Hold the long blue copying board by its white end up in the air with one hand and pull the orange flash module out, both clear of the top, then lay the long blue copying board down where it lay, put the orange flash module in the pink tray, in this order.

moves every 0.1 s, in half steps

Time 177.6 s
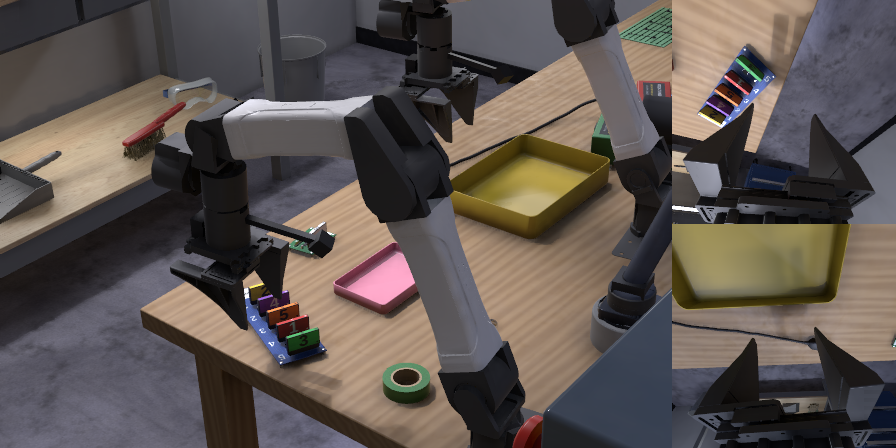C530 R545707678503600498448499415075 L468707551503600499448501415075

hold
L498502509500502500500
L495504520502508501500
L490508543506516505500
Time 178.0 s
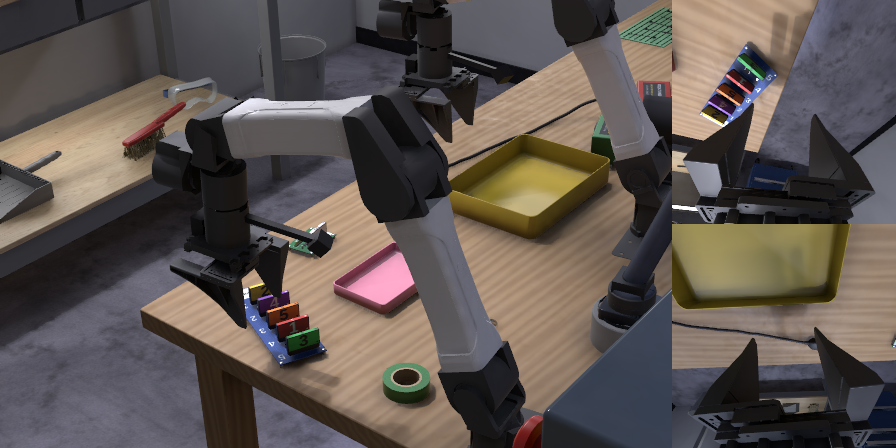C530 R545707678503600498448499415075 L468708554502600500445501416075

L484514567506526507500
L480520589509532508500
L481522597509536508500
L481522599510538507500
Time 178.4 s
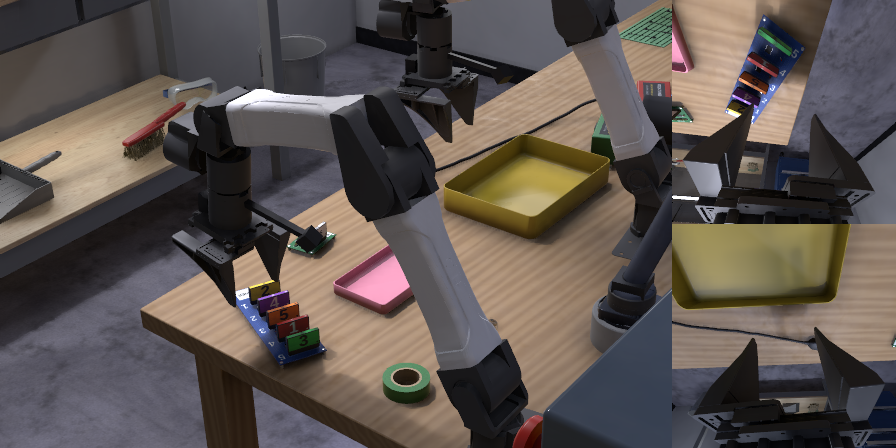C530 R545707678503600498448499415075 L464711570498600505428502431075

L480522602511538509500
L480524602511536509500
L481526599509536508500
L482532589508530506500
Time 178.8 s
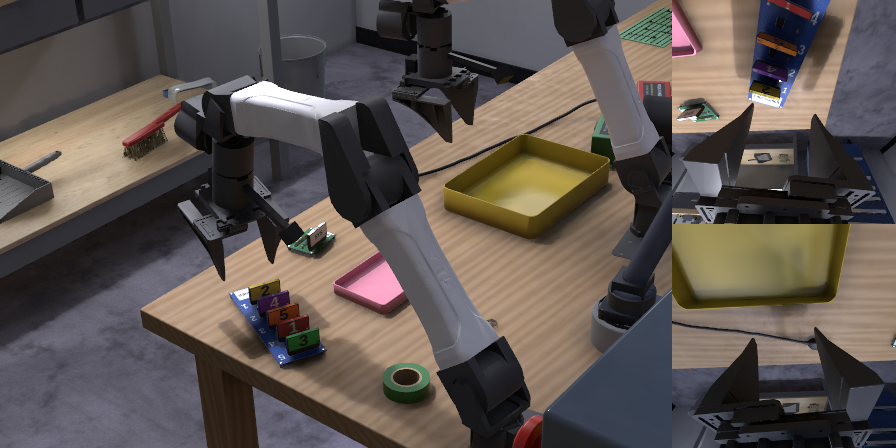C530 R545707678503600498448499415075 L461715586495599511415501448075

L486538573507524504500
L490538551505514503500
L493530533
L494520523
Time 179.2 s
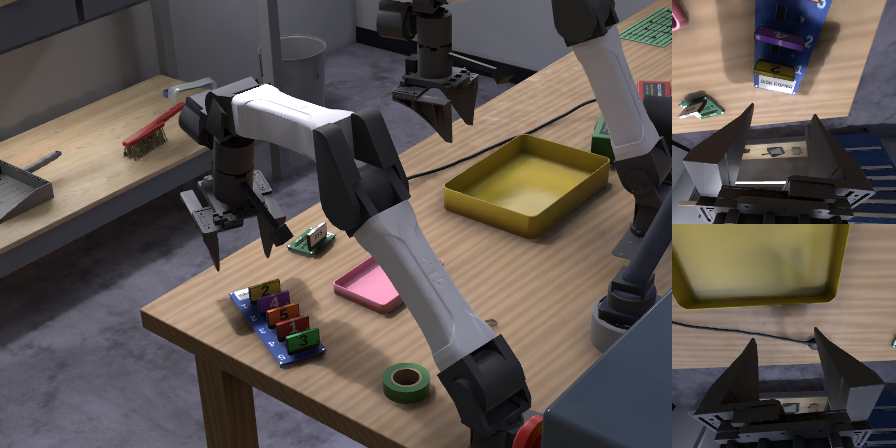C530 R545707678503600498448499415075 L459722596495599513410501457075

L496510514502502501500
hold
hold
L500510506
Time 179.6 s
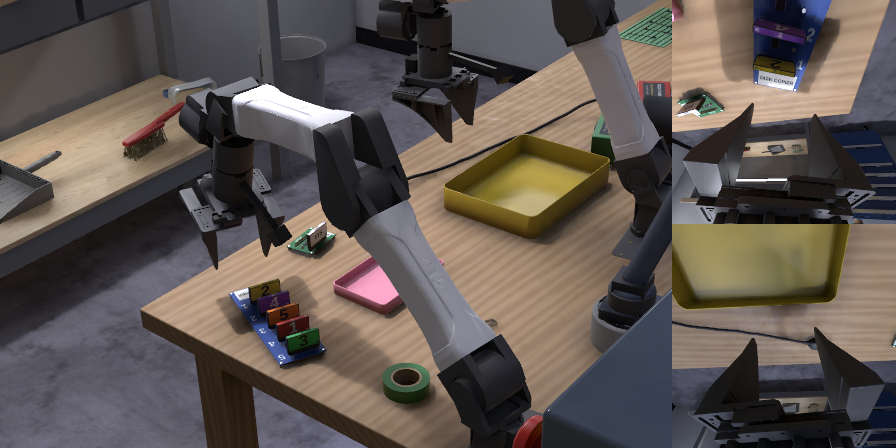C530 R545707678503600498448499415075 L459721597494599514409501458075

L506522505
L512534499494502495500
L518544497491502492500
L518546499491502492500
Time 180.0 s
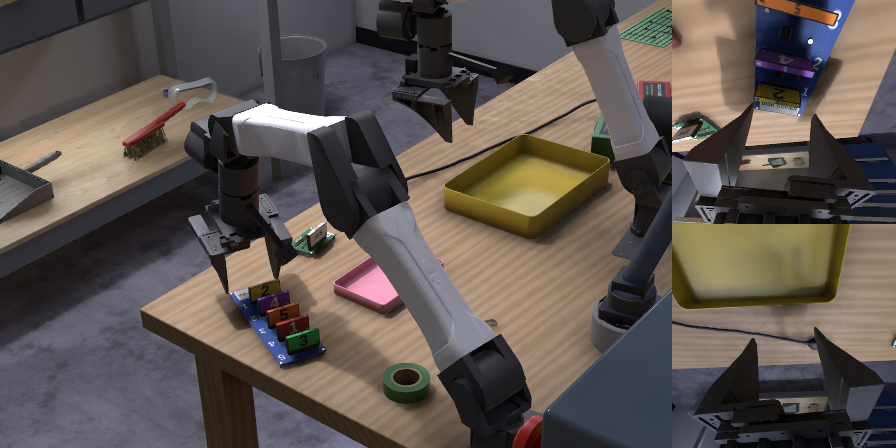C530 R545707678503600498448499415075 L460728598496599512409502458075

L516546499494500493500
L512546499494500495500
L508544498494500495500
L506538498
L504540501
L504542501
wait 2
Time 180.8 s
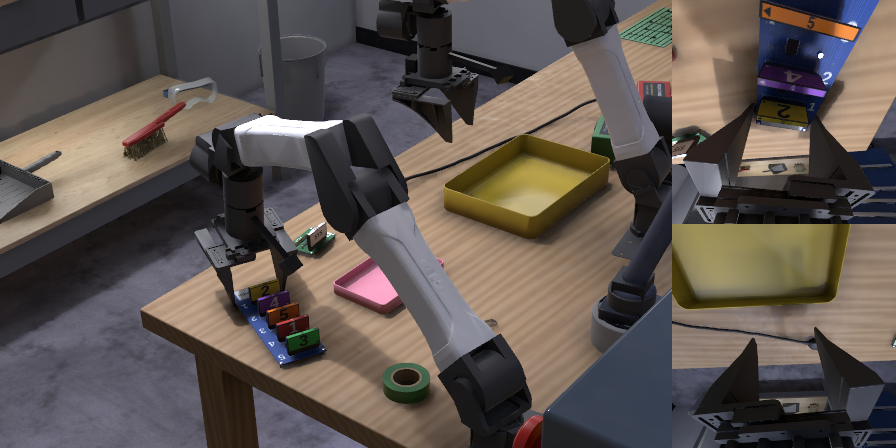C530 R545707678503600498448499415075 L462733597498600510409502459075

R502498491502496499460 L504544501497500497460
R505498480502488501460 L504544501497500497460
R510494464504478501460 L504544501496500495460
R511488451509470502480 L504544501496500495490
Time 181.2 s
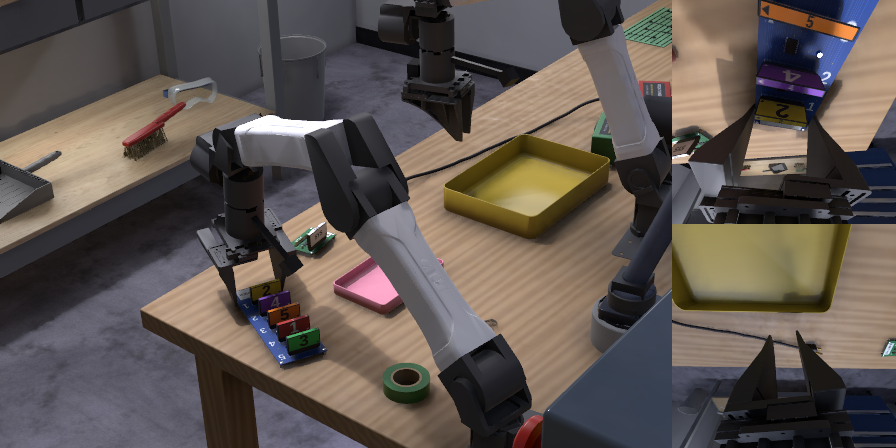C530 R546706673503600500457501410029 L462733597498599510409502459069

R512486440511464501500 L505542503497500497490
R513486438511462501500 L505542503497500497490
R517486437511462501500 L504542501
R517486437511462501500 L504536501
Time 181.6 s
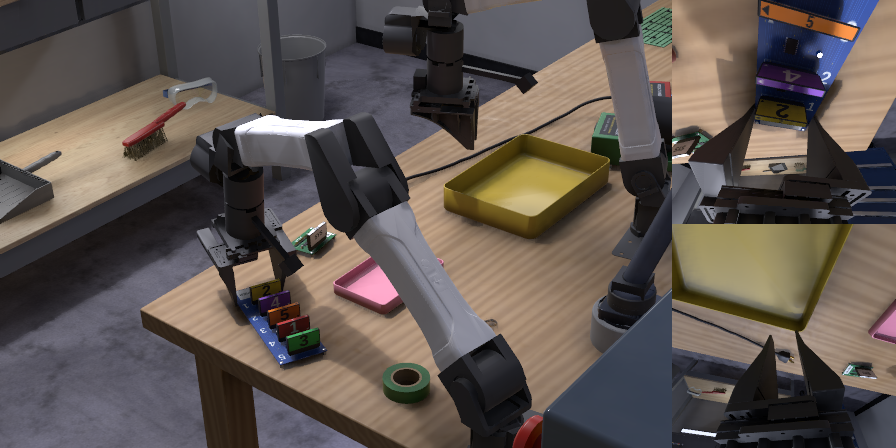C530 R549704660501600507481507402029 L462732597498599510409502459069

R516486435511462501500 L504522501497498497500
R514486435511460503500 L504502501499494498500
R516486435511460503500 L507472502502490499500
R516486435511460501500 L511444503502488501500
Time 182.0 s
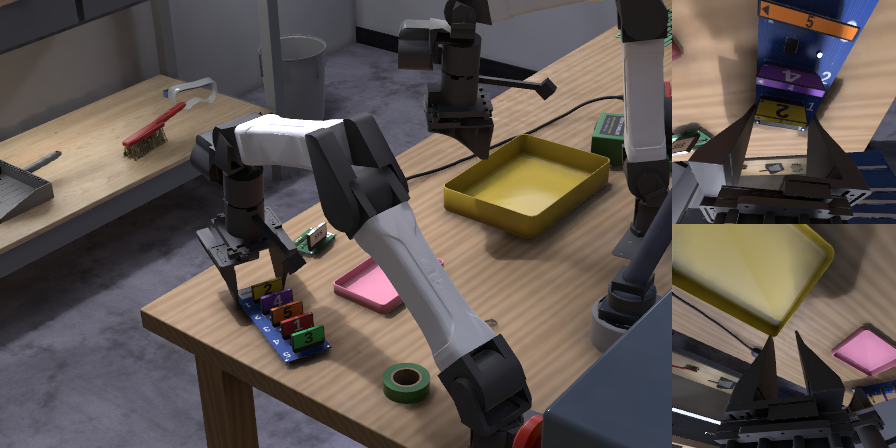C530 R551702649498599512504513401029 L462732597498600510410502456069

R515488437513462500500 L516424504507482504500
R515488437513462500500 L524420505510478507500
R517488437511460501500 L537428506511470509500
R517486437511460501500 L546448507509464508500
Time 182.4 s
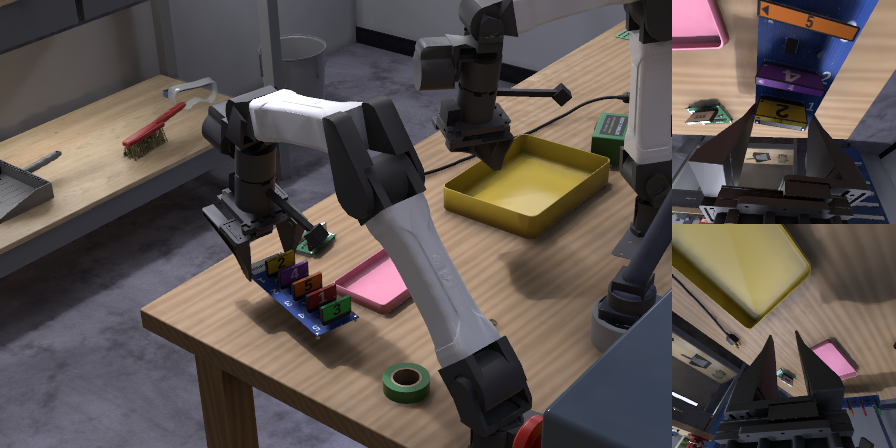C530 R554699634492598519533520408029 L467718599491598516420502440069

R517486437511462501500 L556464505506462505500
R516486435511462501500 L557472502506462505500
R516486435511462501500 L556466500506462505500
R516486435513460500500 L554460501506460507500
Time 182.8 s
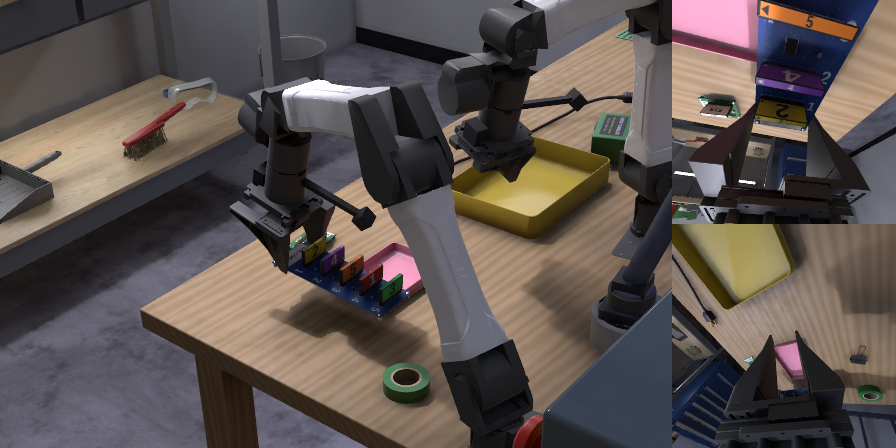C530 R557697621486596522556526421029 L478714600484597516438502422069

R512484436511462501500 L553456503509460508500
R512484434511462501500 L554456505510460507500
R511486432511460501500 L554460505510460505500
R514488433513460500500 L554464505508462506500
